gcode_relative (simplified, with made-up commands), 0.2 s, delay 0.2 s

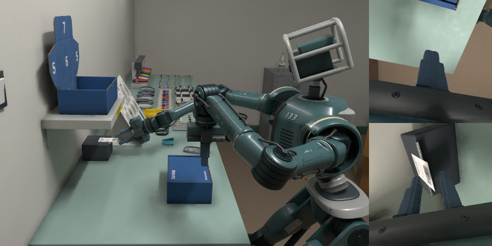R 742 -281 82, 90 0 -43, -43 0 -90, 28. L 421 193 184, 0 0 -100, -100 0 0, 0. Base. Camera 534 1202 627, -5 -95 -30, -100 4 2

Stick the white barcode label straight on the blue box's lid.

T1 G91 G1 X1.5 Y0.1 Z-0.4
